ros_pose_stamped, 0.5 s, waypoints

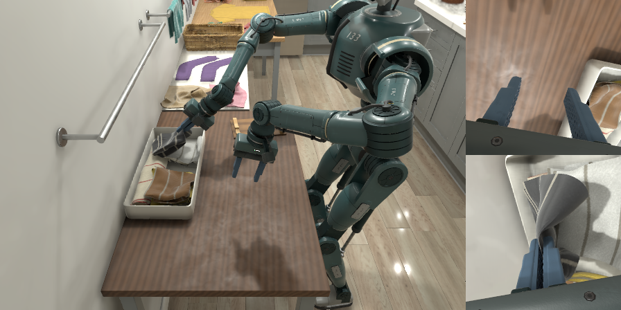R 660 -11 119, 74 -1 -67, -67 0 -74, 3. L 435 306 171, 26 1 -97, 97 -1 26, 53. Base. Camera 464 1062 819, 1 -80 -61, -100 0 -2
right_pose: {position: {x: 0.6603, y: -0.0114, z: 0.1191}, orientation: {x: -0.647, y: 0.647, z: -0.288, w: 0.283}}
right_gripper: {position: 0.0030}
left_pose: {position: {x: 0.4348, y: 0.3059, z: 0.1715}, orientation: {x: 0.703, y: 0.699, z: 0.096, w: 0.089}}
left_gripper: {position: 0.0527}
base: {forward: 0.0000, left: 0.0000, turn_left: 0.000}

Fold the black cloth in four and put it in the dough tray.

right_pose: {position: {x: 0.6328, y: -0.0104, z: 0.0727}, orientation: {x: -0.656, y: 0.657, z: -0.263, w: 0.263}}
right_gripper: {position: 0.0000}
left_pose: {position: {x: 0.4349, y: 0.3058, z: 0.1718}, orientation: {x: 0.703, y: 0.699, z: 0.096, w: 0.089}}
